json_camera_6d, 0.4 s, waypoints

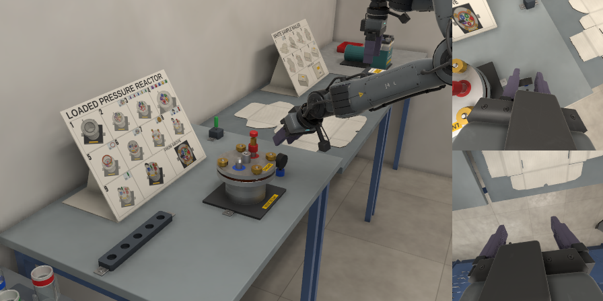R 477 -310 1617, -1 90 43, 47 -38 80, 94. L 164 -33 1406, -40 41 82, 87 -12 48, 34. Base. Camera 1510, 1 -90 -43
{"right": {"position": [0.477, -0.310, 1.617], "rotation": [-0.885, -0.209, 0.417, 0.466, -0.376, 0.801], "gripper": 0.094}, "left": {"position": [0.164, -0.033, 1.406], "rotation": [-0.298, -0.903, 0.309, 0.868, -0.122, 0.481], "gripper": 0.034}, "base": [0.000, 0.000, 0.000]}

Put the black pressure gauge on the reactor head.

{"right": {"position": [0.476, -0.310, 1.617], "rotation": [-0.885, -0.209, 0.417, 0.466, -0.376, 0.801], "gripper": 0.094}, "left": {"position": [0.162, -0.029, 1.410], "rotation": [0.198, -0.620, 0.759, 0.961, 0.276, -0.026], "gripper": 0.034}, "base": [0.000, 0.000, 0.000]}
